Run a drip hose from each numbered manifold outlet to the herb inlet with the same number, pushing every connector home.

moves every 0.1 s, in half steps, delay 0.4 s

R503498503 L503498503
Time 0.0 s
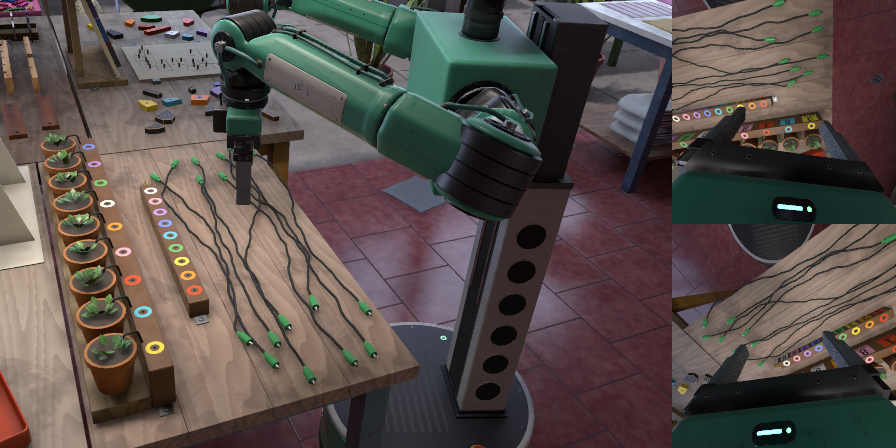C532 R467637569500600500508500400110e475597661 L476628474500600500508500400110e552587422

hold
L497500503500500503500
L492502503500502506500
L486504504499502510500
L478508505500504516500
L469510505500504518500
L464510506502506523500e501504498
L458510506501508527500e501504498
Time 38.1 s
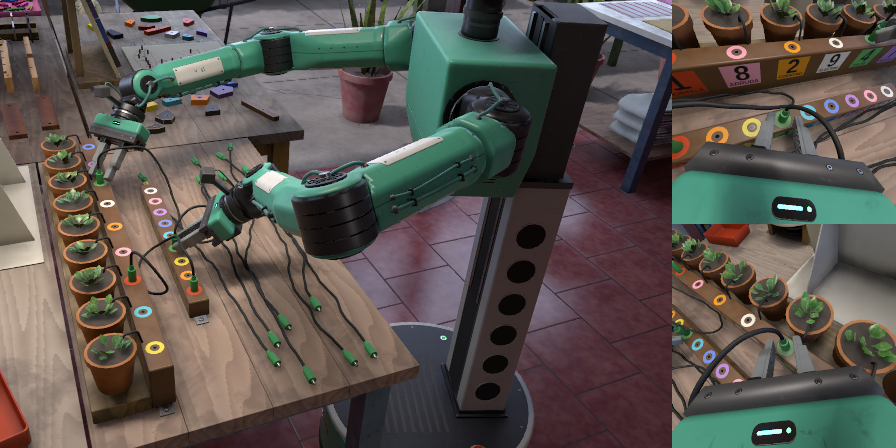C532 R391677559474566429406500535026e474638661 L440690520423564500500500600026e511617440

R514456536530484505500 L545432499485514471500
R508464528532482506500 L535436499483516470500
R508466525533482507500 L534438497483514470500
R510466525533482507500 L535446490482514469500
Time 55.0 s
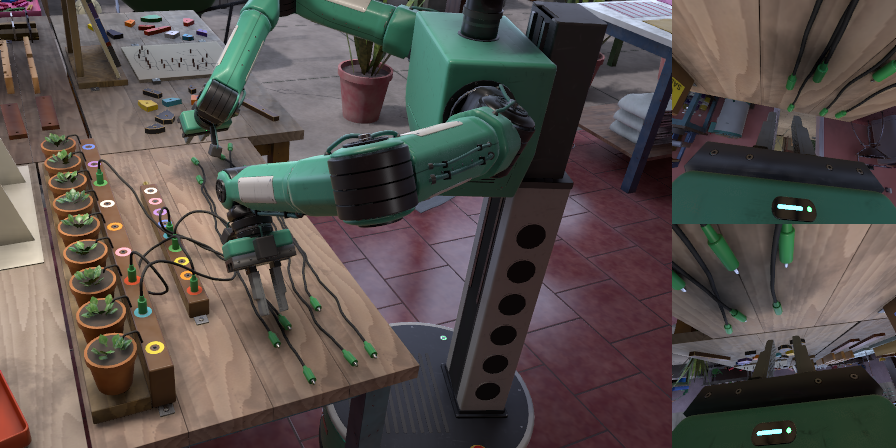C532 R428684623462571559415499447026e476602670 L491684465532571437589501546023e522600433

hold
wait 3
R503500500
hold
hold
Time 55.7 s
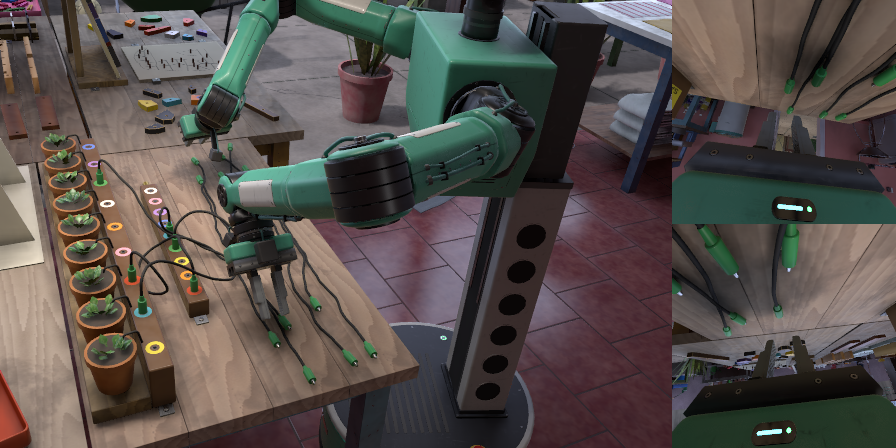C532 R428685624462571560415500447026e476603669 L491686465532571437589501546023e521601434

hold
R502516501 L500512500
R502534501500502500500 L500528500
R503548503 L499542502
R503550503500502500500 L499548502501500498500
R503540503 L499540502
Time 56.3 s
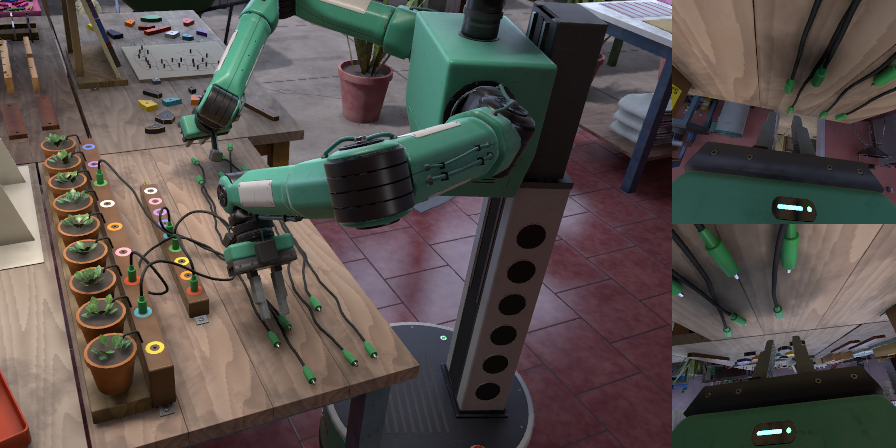C532 R428685623462571560415500447026e476603669 L491686465532571437589501546023e521601434

R502526501 L502528501
R503518500 L503520503
R504516501 L502514501
L500508500
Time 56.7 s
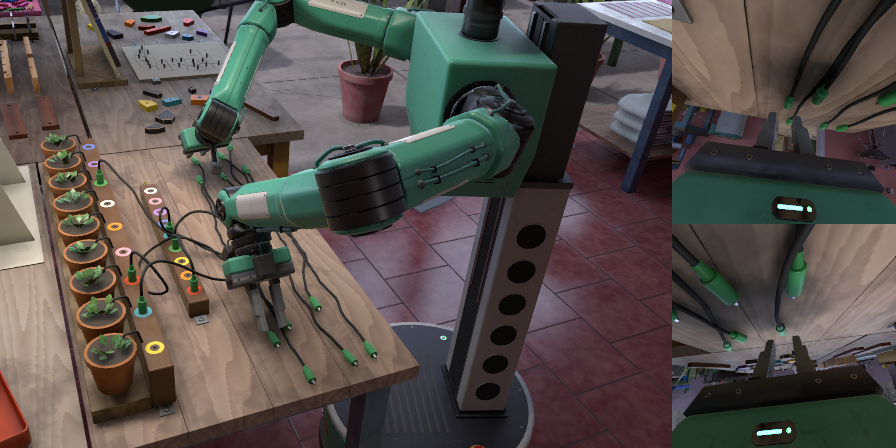C532 R428694624463571560415500448026e474609667 L491694465533571437589500546023e518605435

R502508501
hold
hold
R502504501 L502502501
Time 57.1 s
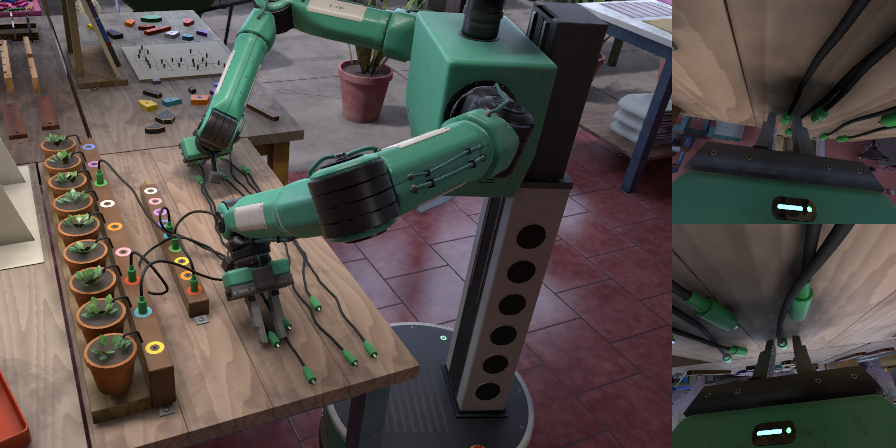C532 R428699624463570561414500448025e474612666 L490699465533571437589500546023e516608436

R502500501498500499475 L502504501500500500477
hold
hold
hold
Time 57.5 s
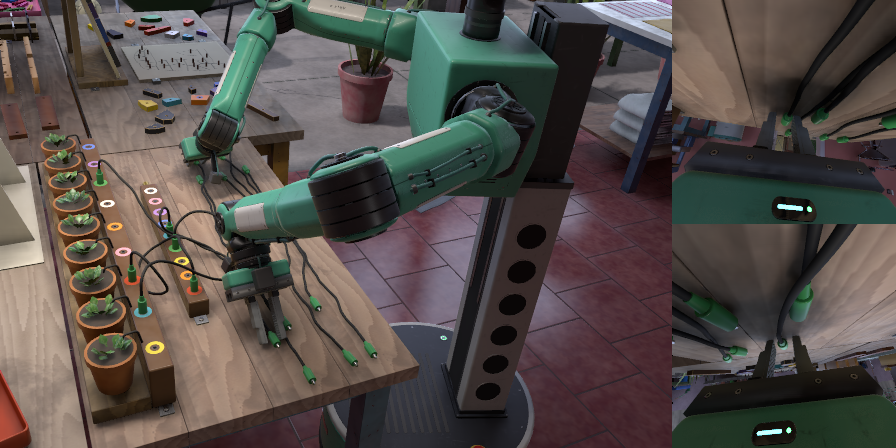C532 R428699624463570561414499448025e474612666 L490699465533571437589500546023e516608436

hold
hold
hold
hold
hold
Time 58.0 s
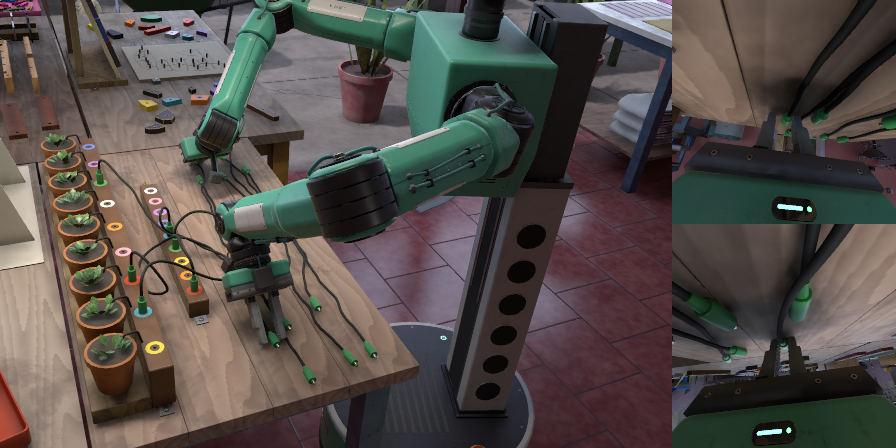C532 R428699623463570560415499448013e474612666 L490699465533570437589500546023e516608436

hold
R505478497498502499500 L499482504502500504500e503486500
R509454489494504498500 L496460507501498511500e511472496
R512428476483510501500 L492442509499496523500
R517418467473516503500e512460523 L489436509497496531500
R518412460468520504500e512460520 L485436508497494537500
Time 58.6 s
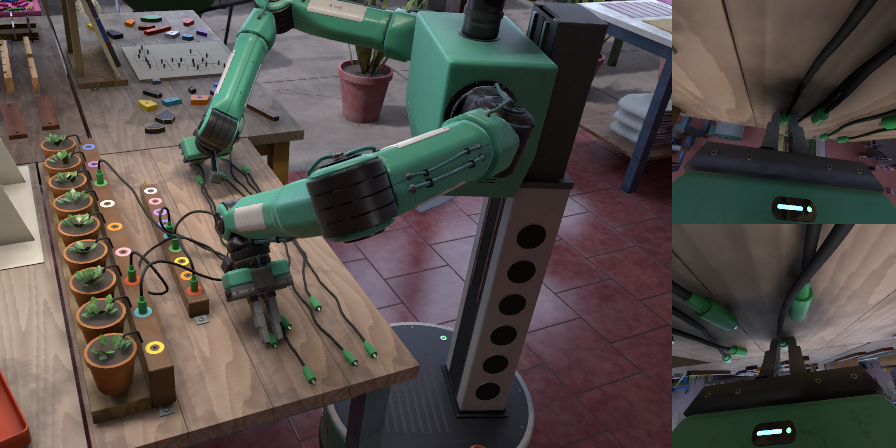C532 R428699623463571560415499448013e474612666 L490699466533570437589500546013e516608437

R516416456466520503500 L486440507497494537500
R516424451466520503500 L485442505499494538500
R518432445466520503500 L483440504499494538500
R518444436466520503500 L483440501500494540500
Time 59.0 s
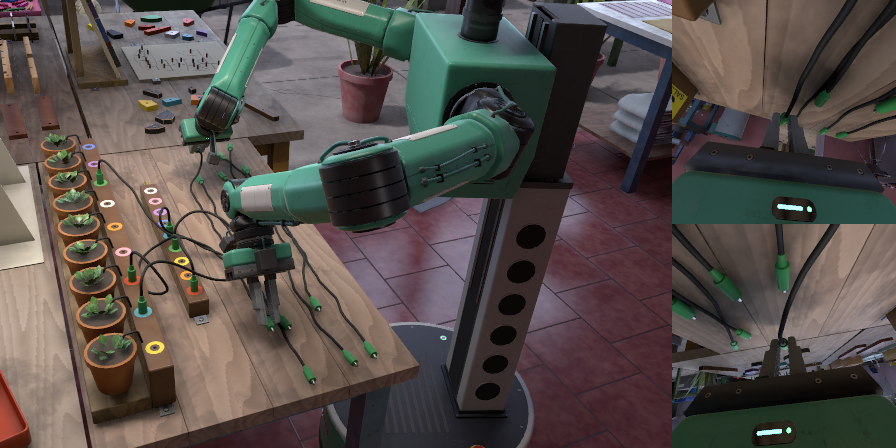C532 R430686619466577554411493455013e476605670 L488689467523574437587513547013e520601434

R517456428466520503500 L480440496503494539500
R518468418466518503500 L478444486508492536500
R517476409466518503500 L474446478513492534500
R518484402466520503500e486508461 L472450468520494533500
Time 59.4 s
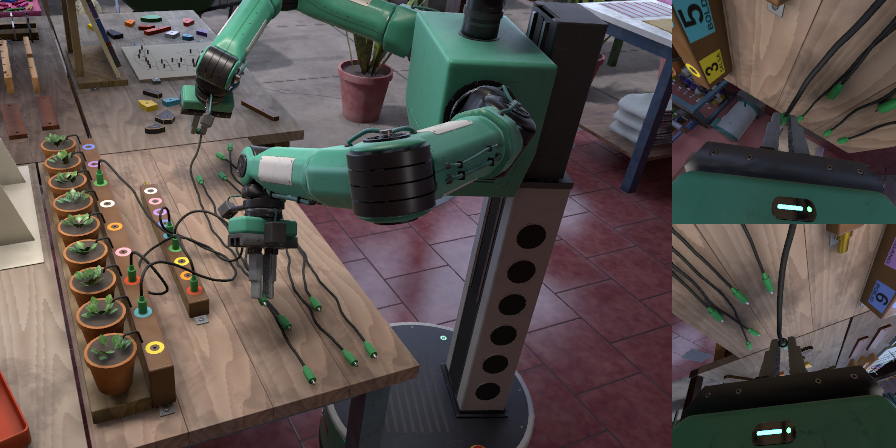C532 R434669608472588538406482471013e478599673 L485677468504577437577538551013e527596430

R518490399466520503500 L469454460524496531500
R516490398465520504500 L465462452528496526500
R516490398465520504500 L465468449530498523500
R516492401466518503500 L465470446534500521500
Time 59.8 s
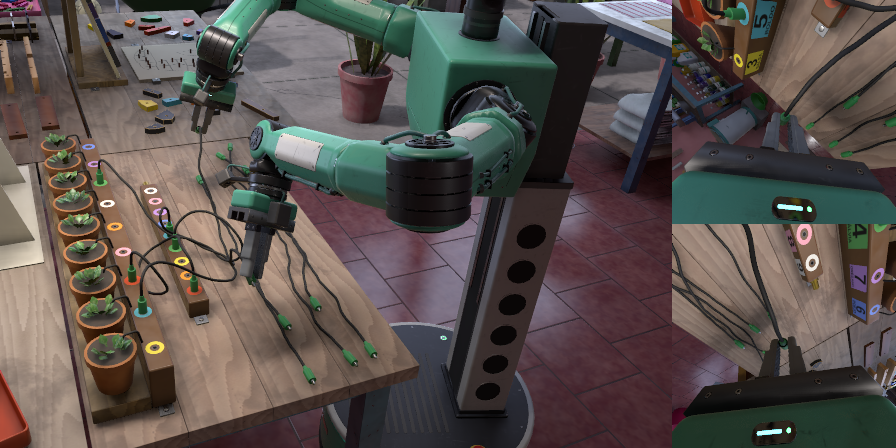C532 R438662590474595519403476490013e476599669 L479665465486580441562554558013e539595424

R518490399466518503500 L466472444534500521500
R516488398465520504500 L466470444533498520500
R515488400465520504500 L466472444533498520500
R515490402465520504500 L466478450534500519500
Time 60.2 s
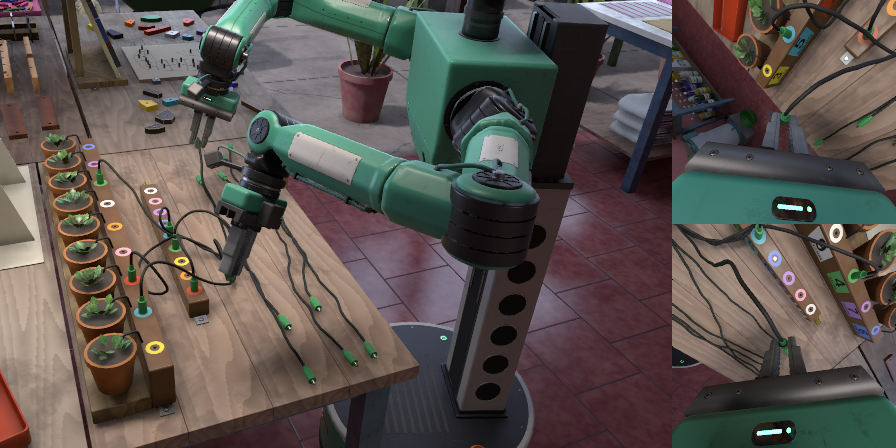C532 R441660568474597499404474512013e473602660 L472657455471586458549551570013e557602417

R517492404465520504500e493518449 L471488457534500519500
R516502411466518503500 L476504466533498520500
R514518422466518503500 L483522477534498521500
R512540439465520504500 L489540491536498520500
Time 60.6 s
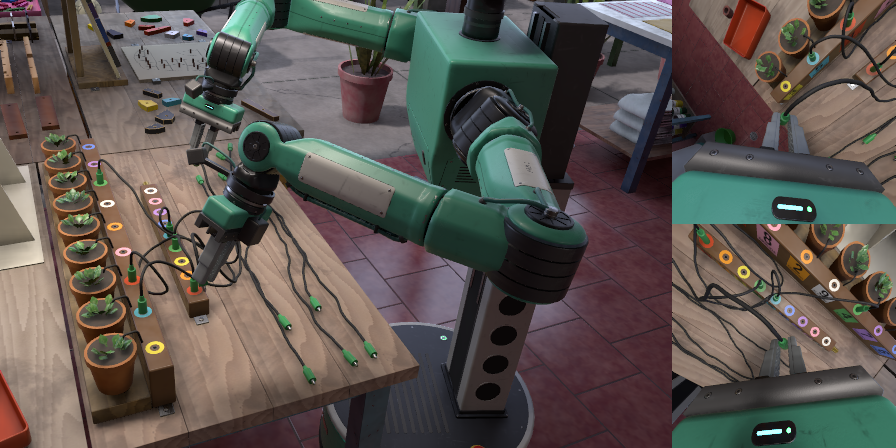C532 R444658546470593479408478531013e471606650 L464652443459589480542538582013e571610414

R512560455465520504500 L493554499534498519500
R510572467468518504500 L496562507531500519500
R509574474470516504500 L498562509530500518500
R507562485479512503500 L500552506521500513500
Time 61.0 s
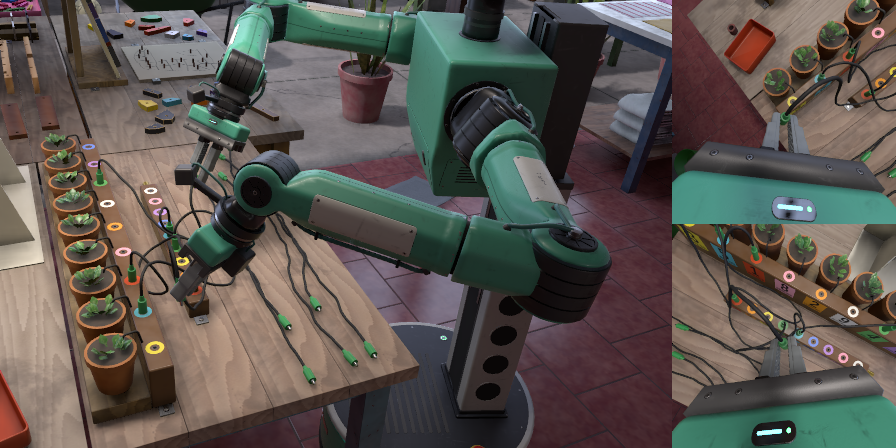C532 R447659526464585462414486549013e470612641 L458653435446584502537521590013e578615413

R505544497489506501500 L502538501510500506500
R502520501 L503520503
hold
hold
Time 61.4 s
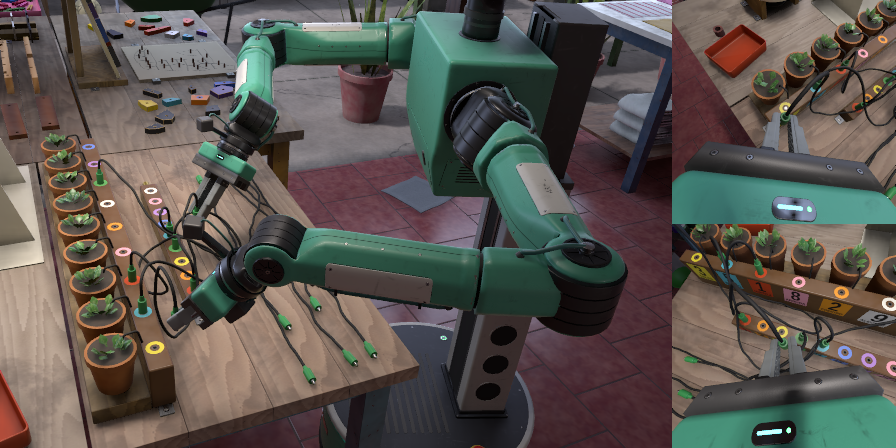C532 R449673518456573448422497562013e470629640 L457666436436574521535504594013e585620413

hold
hold
hold
hold
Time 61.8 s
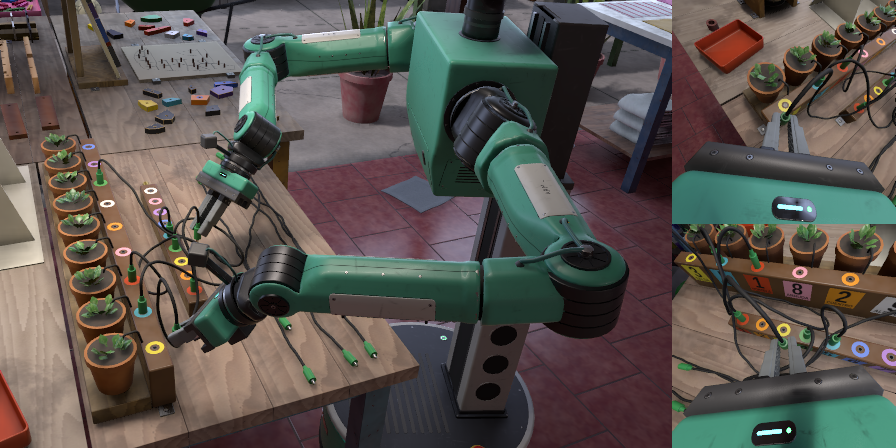C532 R449679517455571446423500564013e471635640 L457672436434571524534500594013e586620413

R503498503 L502496504
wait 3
R491504489503500497500 L487502510
R480510477508500494500 L471508515500500497500
R472514468511500491500e499484446 L460514519
R473516467511500491500e500484445 L460514519498500499500
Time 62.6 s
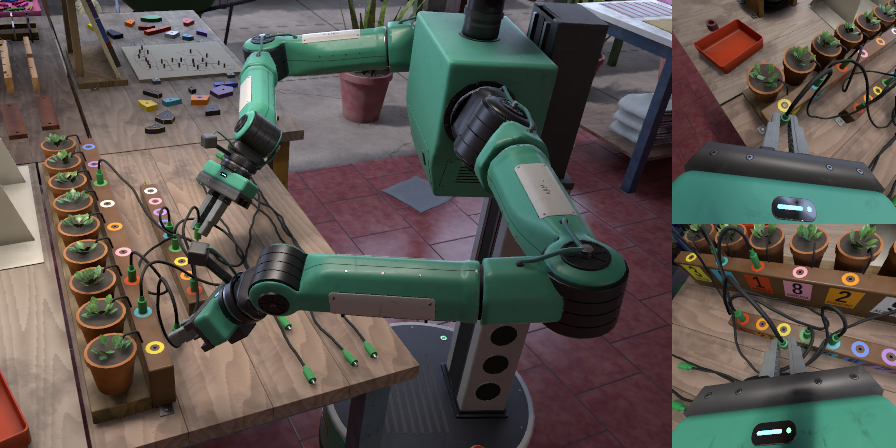C532 R449679517455571446423500564013e471635640 L457672436434571524535500594013e586620413

R483518477508500494500 L474516515498500499500
R495518490 L489516509
R500518497 L498516506
R501516498500500500500 L498516506
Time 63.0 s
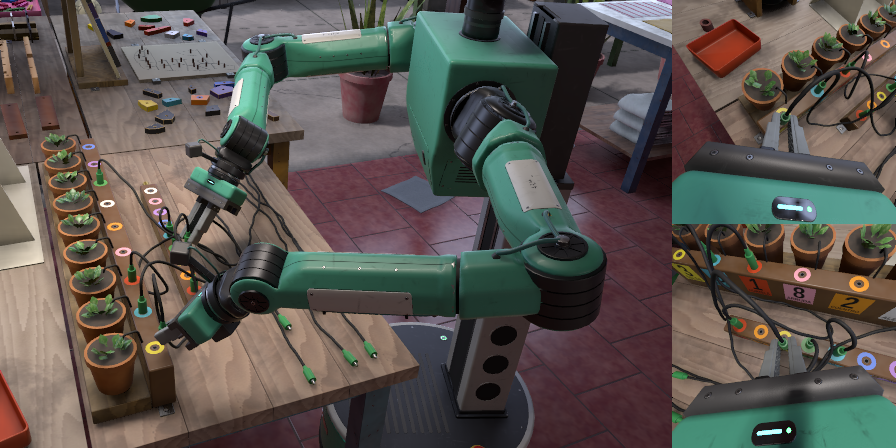C532 R445682511459576450423501564013e471633633 L450674439435572524535500594013e579617413

R500518500501500498500 L499518504498500499500
R502526501503500497500 L502522501498500496500
R502526501 L502524501
R503522503504500495500
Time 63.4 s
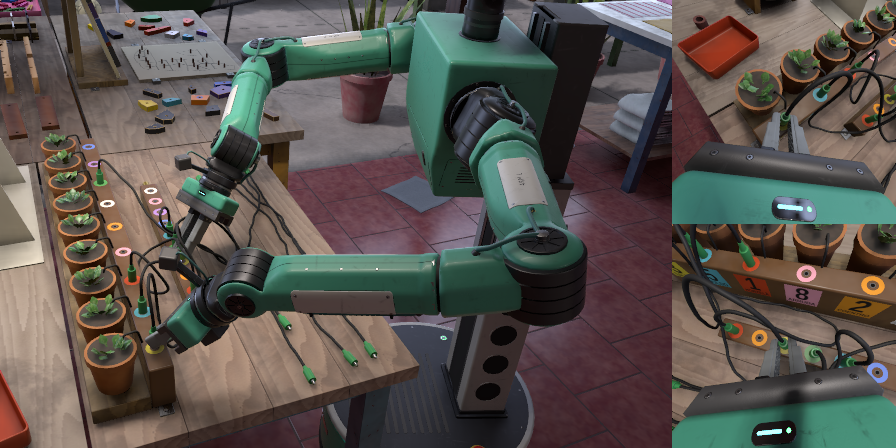C532 R443686509460578452423500564013e471634628 L447678440435572524534500594013e573616413

hold
hold
R503530503505500494500 L502526501500500494500
R503538503507500492500 L502534501499500492500
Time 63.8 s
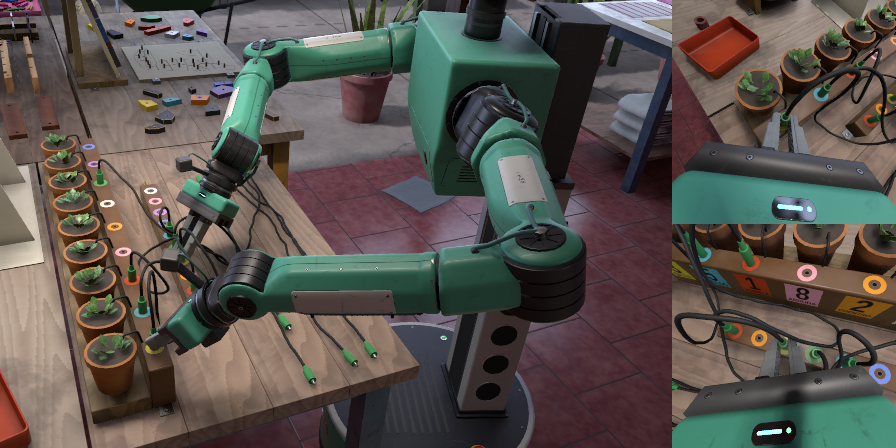C532 R443687508459577452423500564013e471635627 L447679440435572523534501594013e572616413

R503544503 L502540501
R502546504508500494500 L502544501498500490500
hold
R500540503508500491500
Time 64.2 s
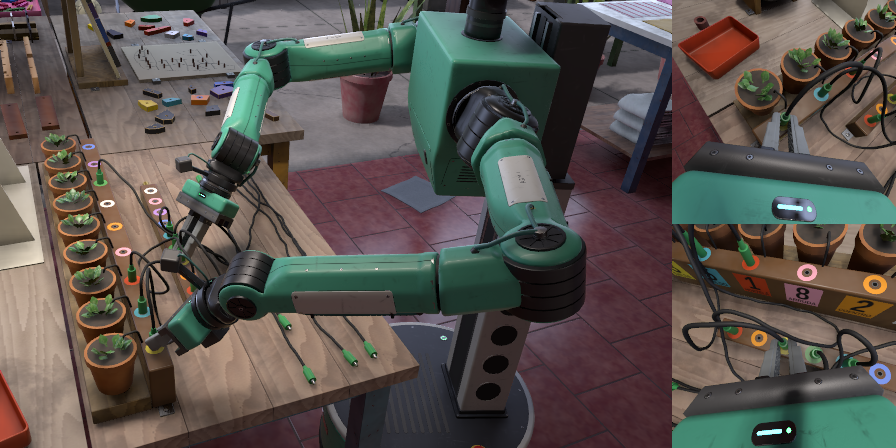C532 R443687508459578452424500564013e471635627 L447679440434572523534501594013e572616413

hold
hold
R502520501505500497500 L500518503501502493500
R502502501501500498513 L500502503503502497514
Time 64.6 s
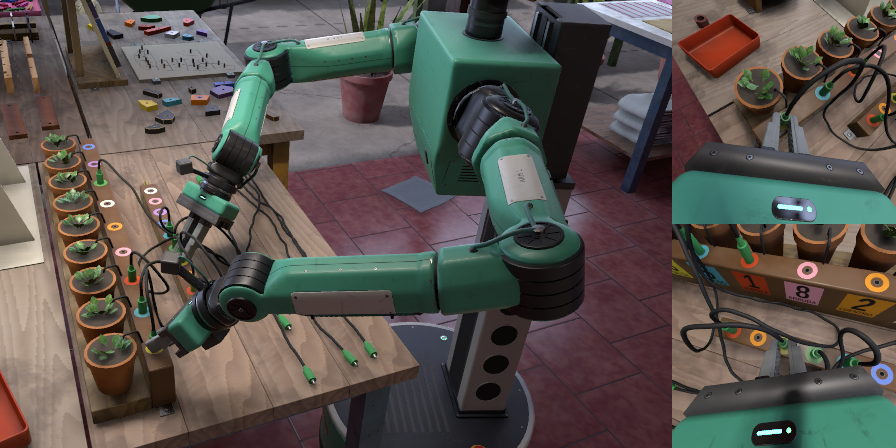C532 R443688508459578452424500564013e472636627 L447680440434572522534501594012e571616413

R502498501 L500498503
hold
R505492504
R505490507 L507492504
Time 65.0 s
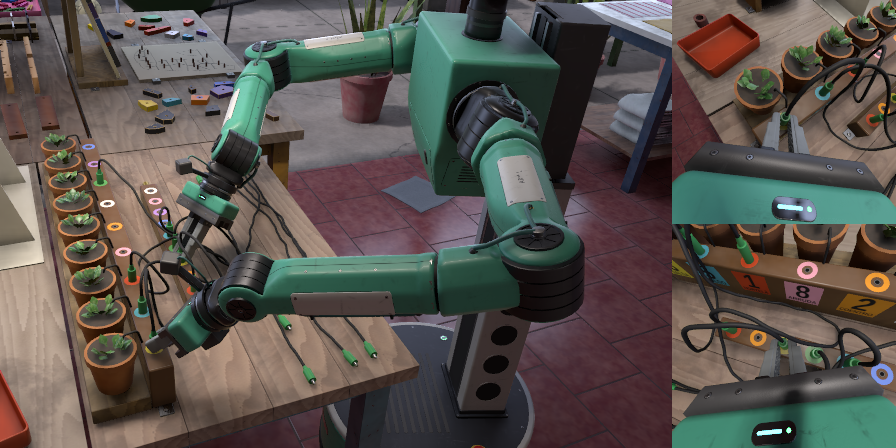C532 R443688508459578452423500564013e472636627 L447680440435572523534501594012e571616413

R510480513 L517482499
R520464523 L529468493
R531440534508496499500 L544448488494502495497
R536424544515492497500e492438522 L554432483489506488500
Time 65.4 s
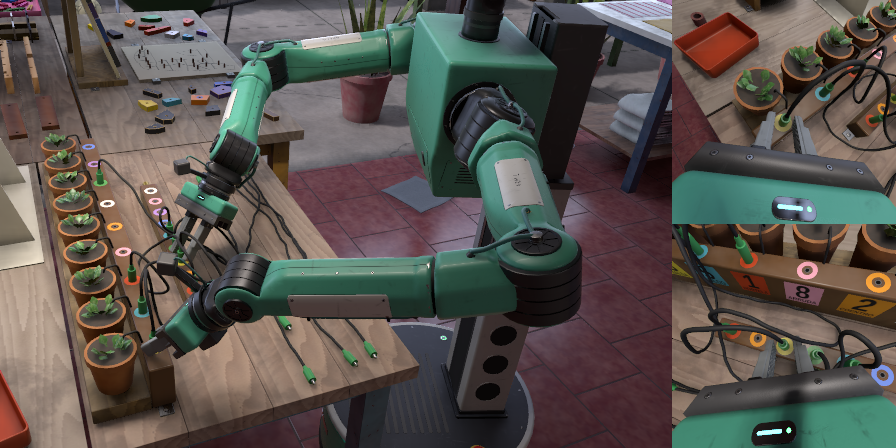C532 R442688508460578452423500564026e471635627 L447680440435573524535500594026e572616413

R535420543522486495500e494426510 L551434483484510481500
R530426539528482495500e496426499 L542444488480512477500
R524436539531482495500 L533450492477514475500
R519444543534482495500 L532454493475514474500
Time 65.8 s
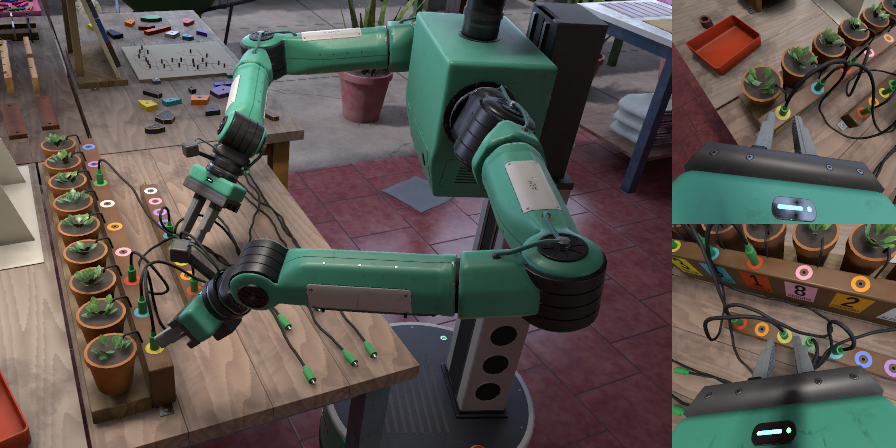C532 R447678514461580455422498563026e470631631 L454672438438575522535501594023e579618413

R512454550534480495500 L535460496475514474500
R506464558532480493500 L540466500477512475500
R497480568532482493500 L541476504477512475500
R492490574532482496500 L544484506477512475500
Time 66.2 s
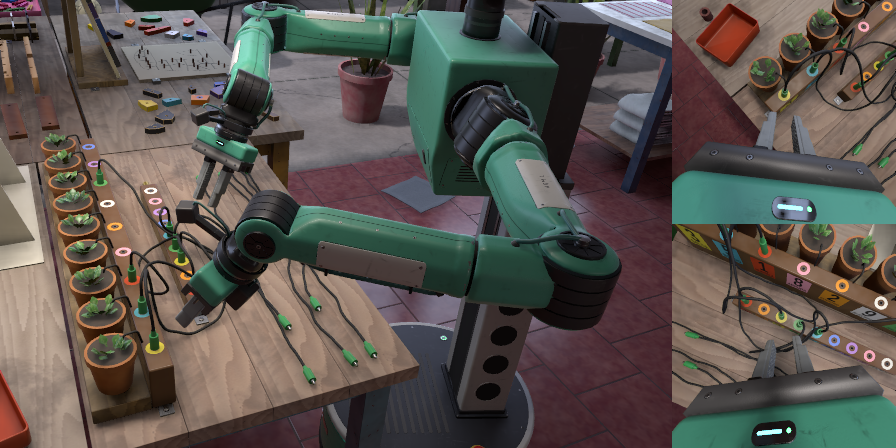C532 R453664522469589468415489552026e470615633 L462660435453587516545508589023e581617413

R486500580532480496500 L546496511478514473500
R482504585534480495500 L549504516478514473500
R480506585532482493500 L551512520477512475500
R480506585531482495500 L553518524477512475500
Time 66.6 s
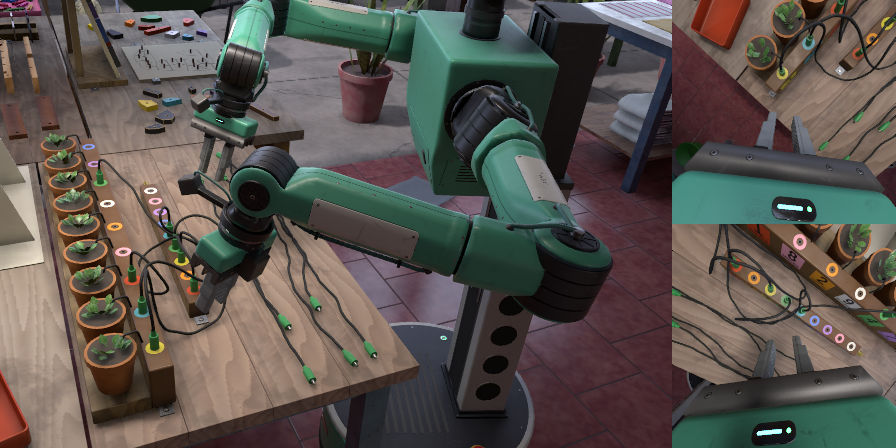C532 R453658535476596486408482535026e470606635 L470654434471596503555514582023e578614413

R481506584532482496500 L553524524477512475500
R481510584534482495500 L550526522477512475500
R482514579534480495500 L547530519478512473500
R482520577532480496500 L545532518478514473500
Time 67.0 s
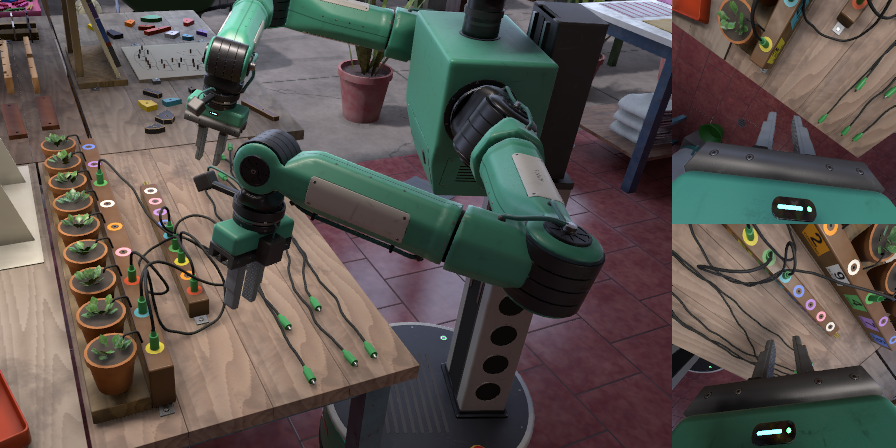C532 R449659552480598506404479517026e471602641 L481655437488599489565516574023e575613413

R482526574532482496500 L543534518478514476500e472488505
R483532572532482496500 L541538517478512476500e466484505
R484536571531482495500e501494498 L536540513477512475500
R484540568531480495500e503478490 L534544513478512473500
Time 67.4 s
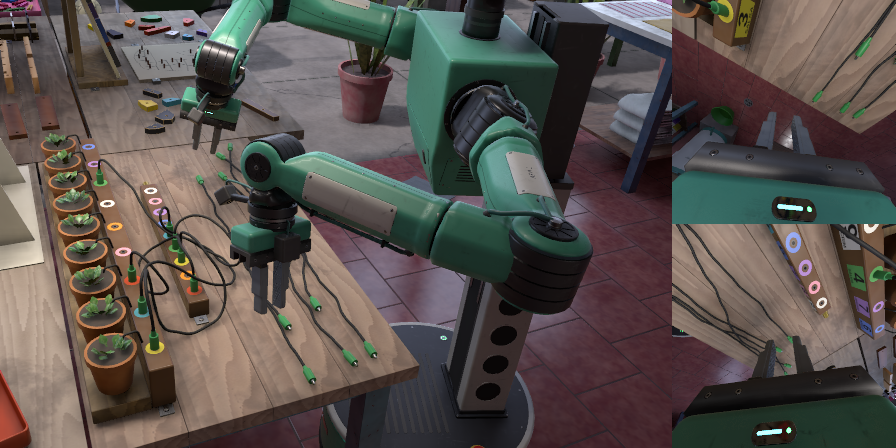C532 R444661569481594527402481498026e471600646 L491662441505596473575514565023e572612413

R484544565532480496500e500490484 L532546512477512475500
R485546561532482496500e498506487 L531544510478512476500
R486548559531482495500 L529544512480512477500
R486546554527484497500 L525542511481512479500
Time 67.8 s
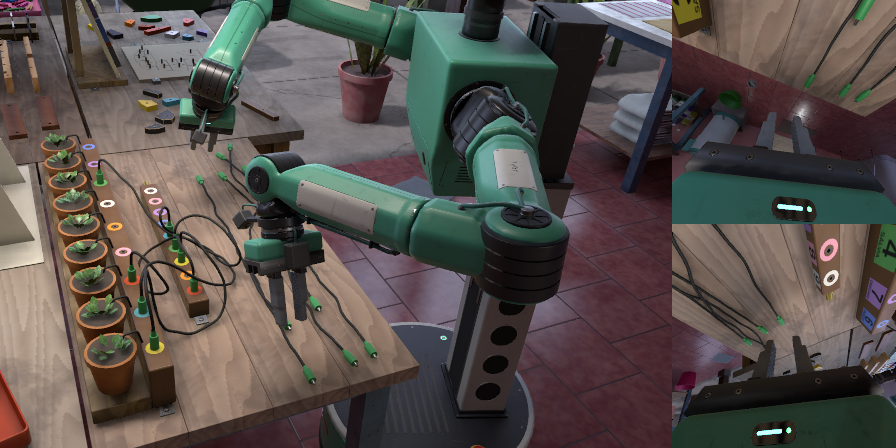C532 R440669585479587546403487481026e472599648 L499670444519588456583510555023e565610414

R492540538518490497500 L516536509486508485500
R497530519508494499500 L509530505
R500516506503498500500 L506516502498500499500
hold
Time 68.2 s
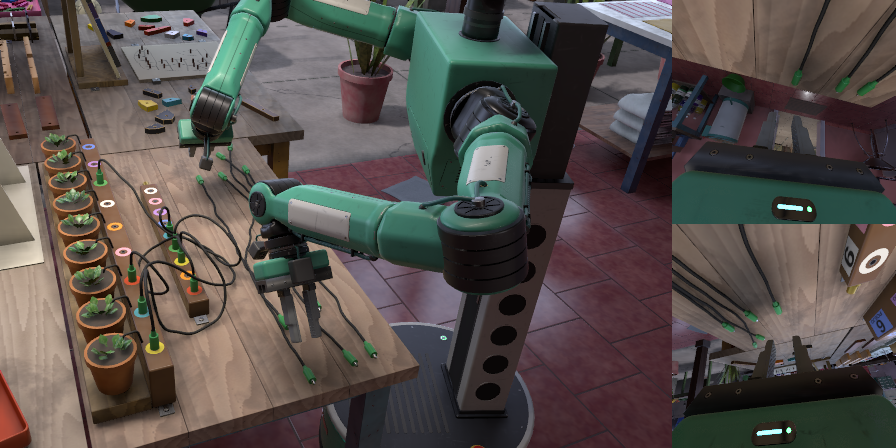C532 R436679597475575561406497465026e472599646 L505680446528575441589503546023e554609417

hold
hold
R502514504500498500500 L500514503
R502532504500496500500 L503530503500502500500
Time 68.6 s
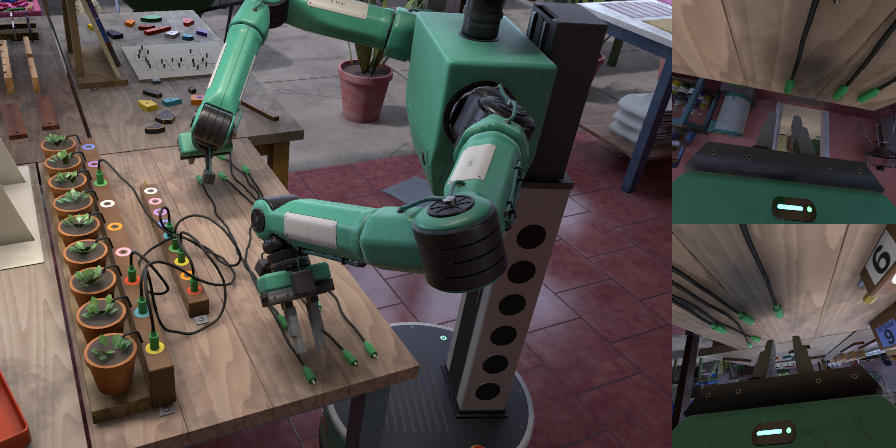C532 R435685601473571565408500462026e471602645 L507685446531571436590500544023e548610418

R503546503500494500500 L503544503
R503548503499494502500 L503550503500502500500
R505540504 L503540503500502500500
R503528503 L503526503
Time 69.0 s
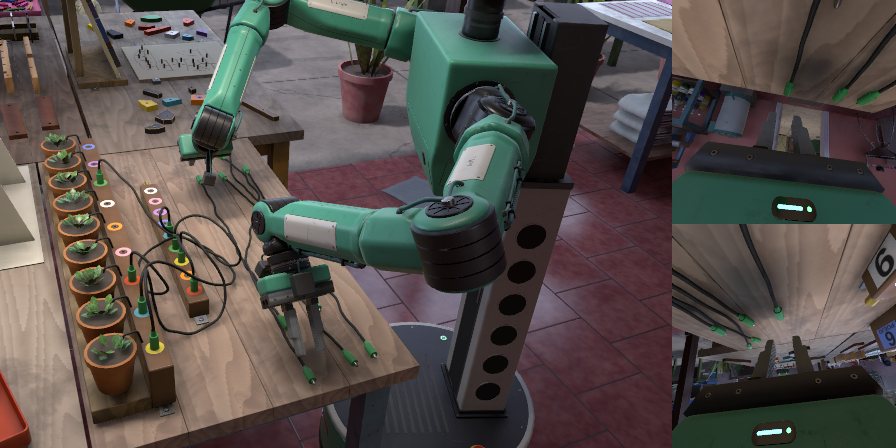C532 R435687601473571565408500461026e471603644 L507688447530571436590500544023e548610418

R503520503 L502518501
R503516503 L502514501
L502508501
R502504501 Le490498505
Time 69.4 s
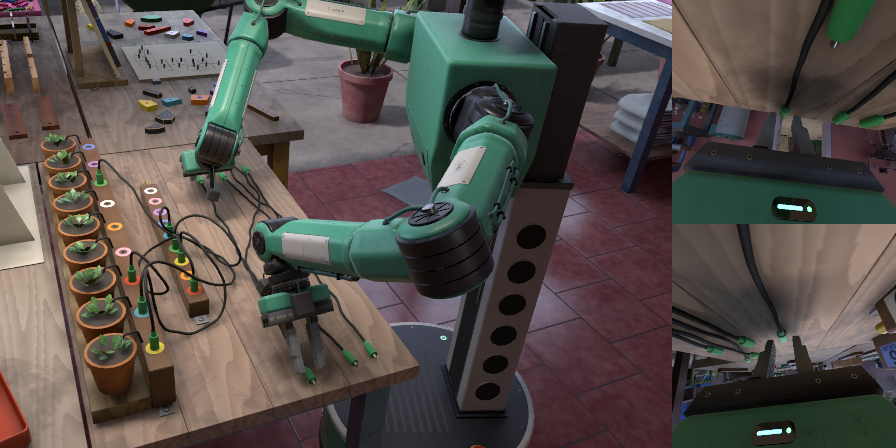C532 R435696601470571564409500458026e470608644 L507697447530571436591500542023e544613419

hold
R502504501498500499475 L500502503502500501477
hold
L499502502
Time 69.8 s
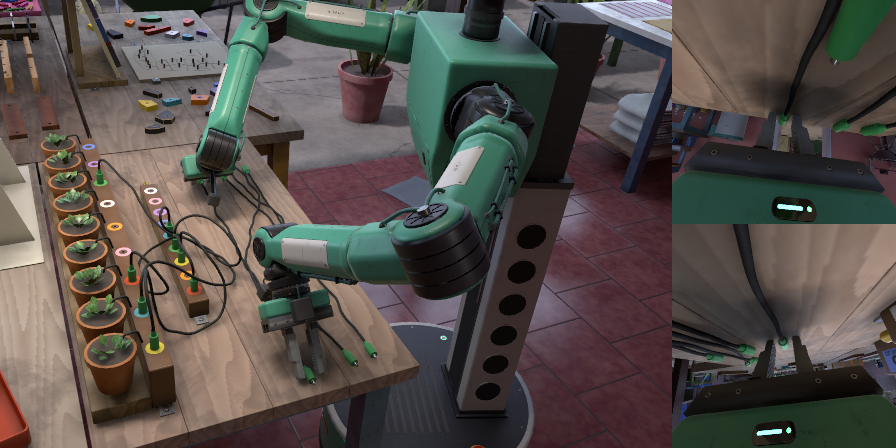C532 R435699601470571564409499458025e470610643 L507699447530570436591500542023e543614420

hold
hold
hold
R501486498 L496482505500500503500
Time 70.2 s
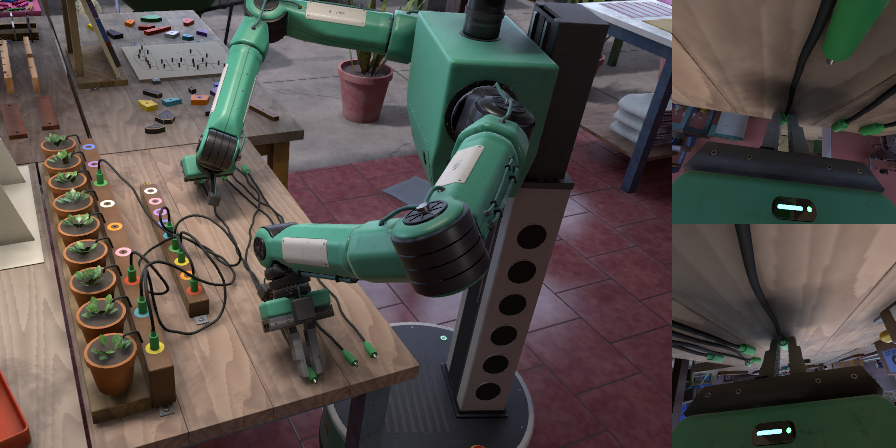C532 R435699601470571564409499458012e470610643 L507699447530571436591500542013e542614420

R505466494494502500500 L492462509501500508500
R506450490485508503500 L490444515500498518500
R509446487476514503500 L487438518498496530500
R507448485470516504500 L483438520498494536500
R506452484468518504500 L482442518498494536500
R506456484468518504500 L480444517498494536500e521488494
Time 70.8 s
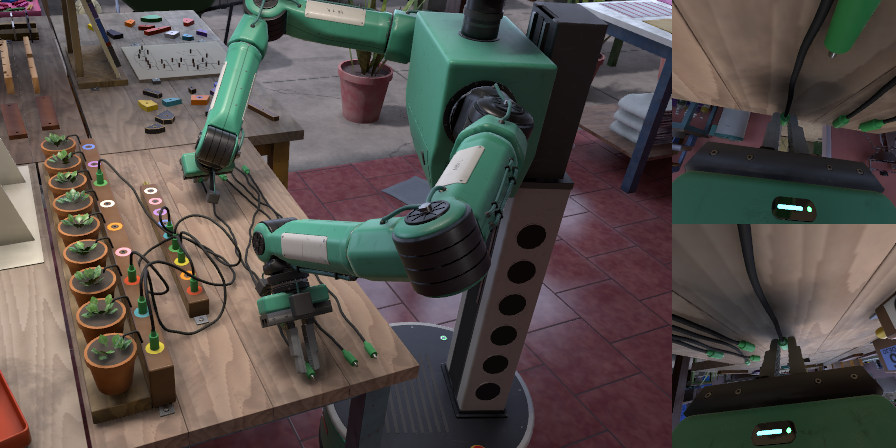C532 R435696600470572563409499458012e470608644 L506696447528572436591502542012e544613420

R506456484469516505500 L479444516500494537500e520486496
R506454484469516505500 L476444519500494537500e515488495
R506452484468516504500 L473444522503494537500e510488498
R505456485469518502500 L465446525506494536500e503488500
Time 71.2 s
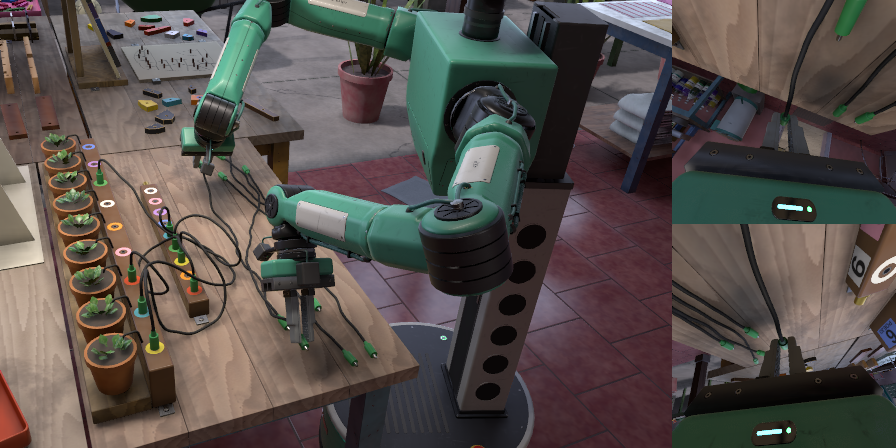C532 R437685597475583550405489470012e472603652 L502684451513576436586524545012e550611418

R503456484470518504500 L457446529510494535500
R498458480469516505500 L447450534514494533500
R494460476468516504500 L439454535519494530500
R490464475468516504500 L429462540525494526500
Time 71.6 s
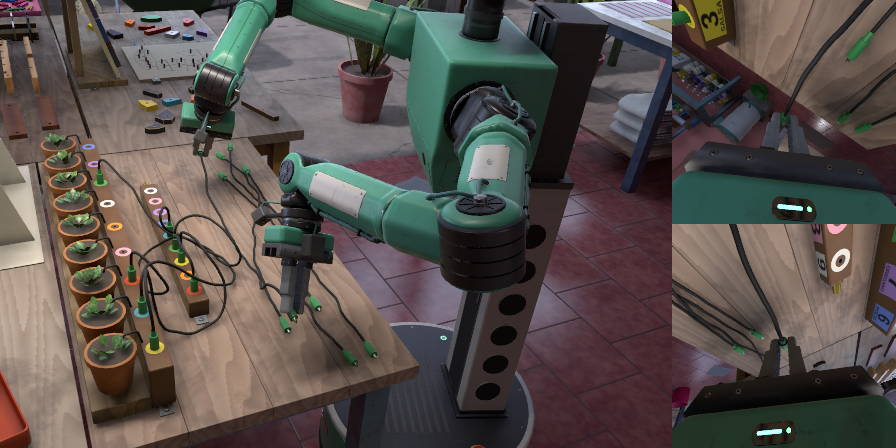C532 R438676593477592533403481485012e474600662 L497672455494578437574545549012e554608417

R484468473469516505500 L421470543530496523500
R479472469469518505500 L417474545533498520500e470480514
R476476466468518504500 L417474545533500517500e467486514
R473480467468516504500 L417474545533500517500e468490512
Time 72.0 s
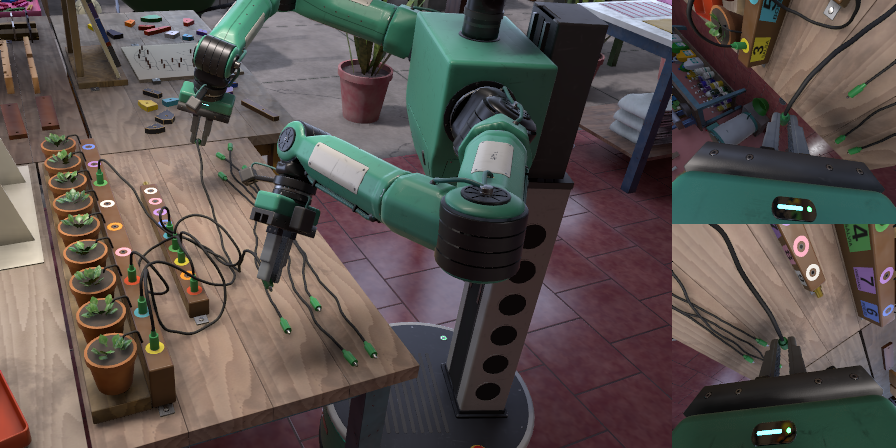C532 R437667588478596514403477503012e476599669 L486662461478580445559556558012e553605417

R474486469469516505500 L416476546534498519500e468494512
R477496472469516505500 L416474546534498519500e467496514
R480502475469516505500 L417474545534498519500e466502515
R487514478468516504500 L417476545534498519500e467502514
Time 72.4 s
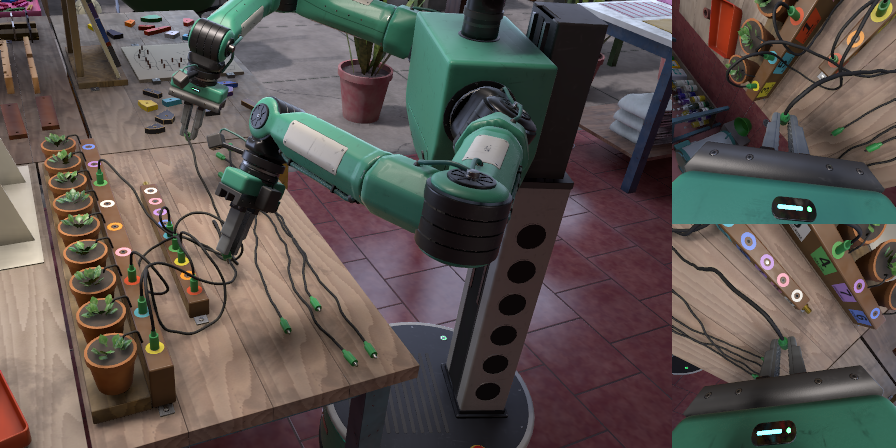C532 R433661581475597495405477521012e477601672 L468656470467587463550549571012e547602420

R492522482469518505500 L421482543534498519500e469502515
R495530488469518505500 L431496541531498519500e477510509
R498538490469516505500 L443516538531500519500
R499540492468516504500e511546528 L459540536534500519500
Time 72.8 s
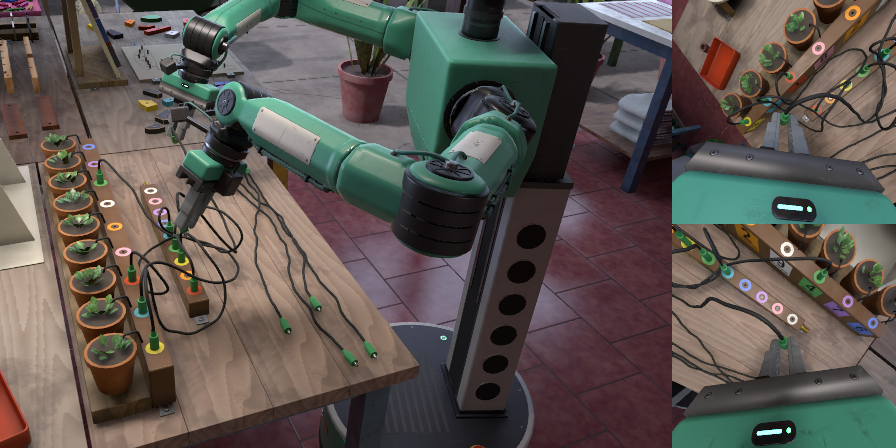C532 R427660575471593476409480537012e477606675 L449651479456588484542536583012e540601423

R501542493468516504500 L473558532534498519500
R502542494470516504500 L484572528533498517500
R502540494475514505500 L491572526528498513500
R503536497483510504500 L496560517518500510500
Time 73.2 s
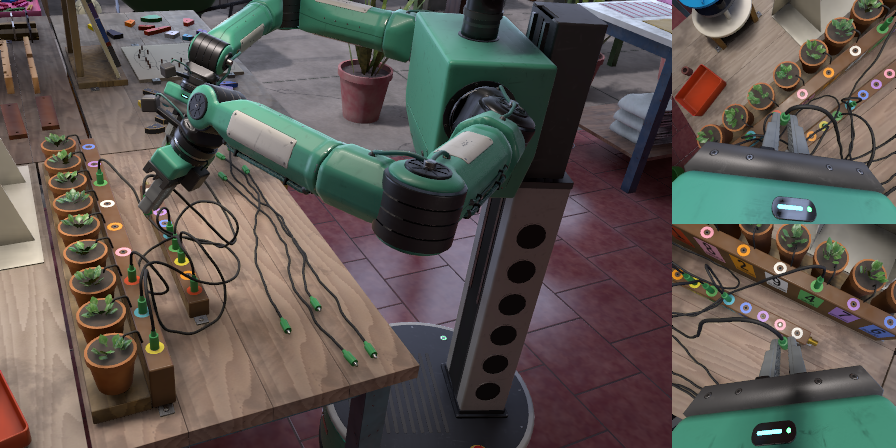C532 R425666571464584460415488552012e479615680 L434651488445583504537520590012e535603425

R503530500490504502500 L499540510509500505500
R502516501 L502520504
hold
R502498501
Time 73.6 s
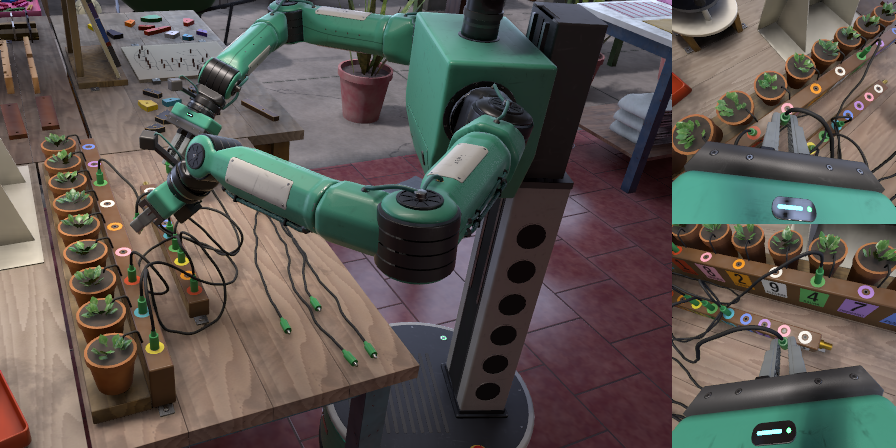C532 R425675569456573448422498563012e482626685 L429665494435573522534503594012e536613423

hold
hold
hold
hold
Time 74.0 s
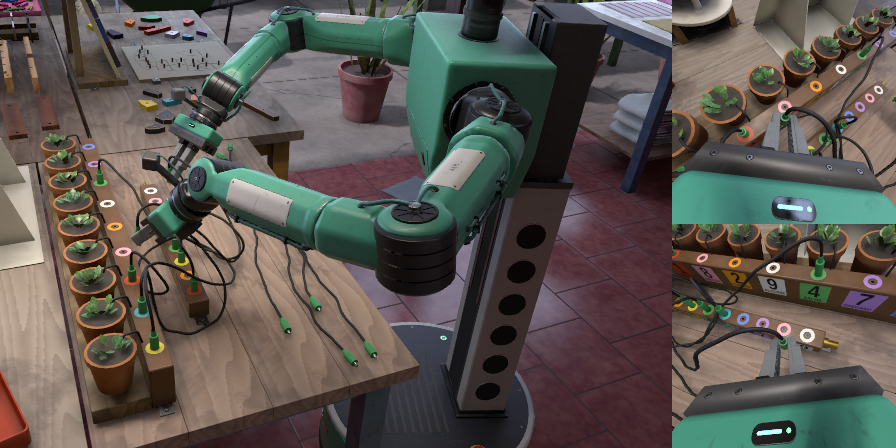C532 R425680569455571446423500564012e483630686 L429671495434571524534500594012e536616423

L503498500
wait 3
R491502489 L488504508
R480508477 L473512513e469500515
R474514469 L463518516500500503500e456500523
R474516469500502500500 L464518517
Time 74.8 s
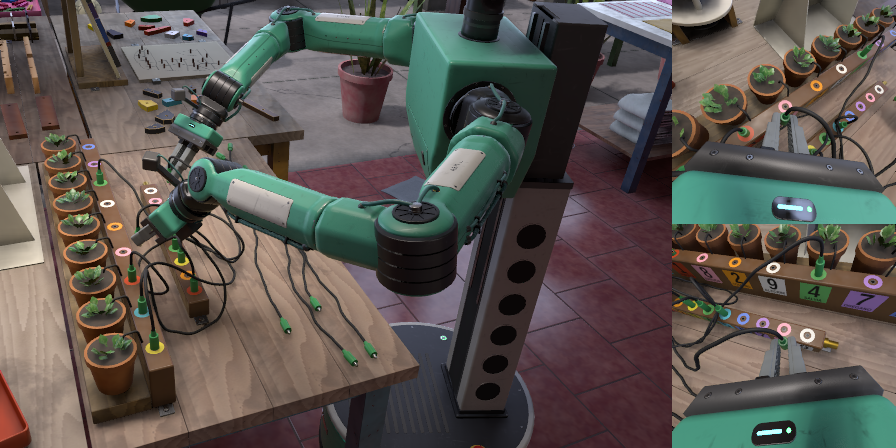C532 R425680569455571446423500564012e483630686 L429671495434571524534500594012e536616423

R484518479 L477518515
R493520489 L489518509
R498516496 L496516507
R501516496 L499516504
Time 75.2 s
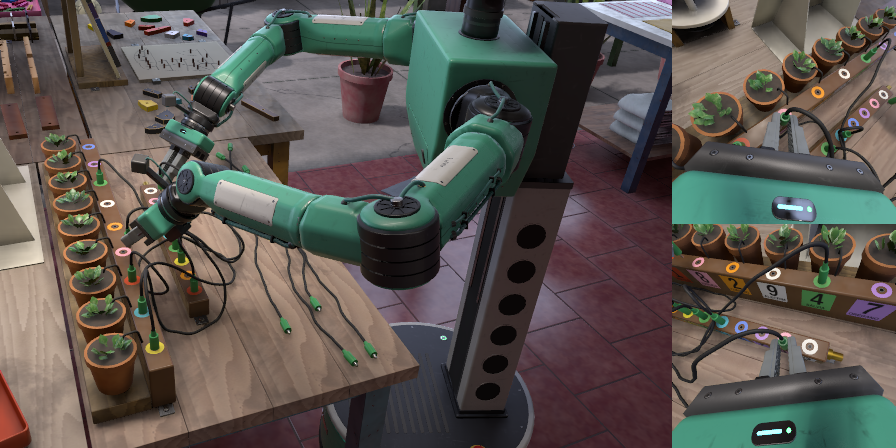C532 R420682564455571446423500564012e480631681 L422674497433570525535500594012e531616425

R503518500501500498500 L500518503500500497500
R503524503503500497500 L502524501
R503524503 L501524498
R502524501
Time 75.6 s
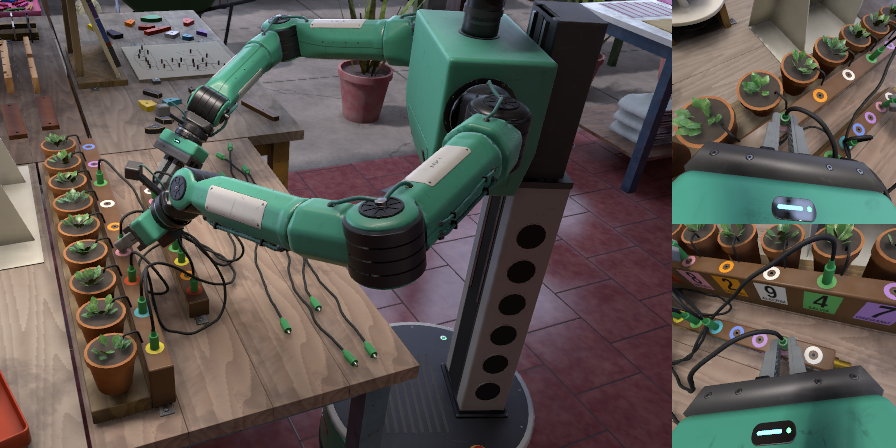C532 R418686561454571446424500565012e479633677 L420678499433570525535500594012e527618428

R502522501 L502522501498500493500
hold
hold
R502530501505500494500 L503530500498500493500
